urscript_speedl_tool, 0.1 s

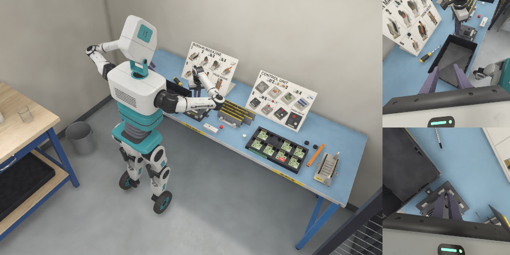R 98 1447 1592, 0 100 0, 98 0 17, 13. L -223 1254 1695, 58 82 0, 0 0 -100, 48. Base. Camera 1505, 3 74 67, 100 -4 0

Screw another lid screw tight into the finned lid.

speedl(in_tool([0.003, -0.002, 0.000, 0.00, 0.01, -2.11]), a=5) # right
rq_move(229) # right
speedl(in_tool([0.000, 0.000, 0.000, 0.00, 0.00, 0.00]), a=5) # left
rq_move(160) # left
set_base([0.000, 0.000, 0.00])
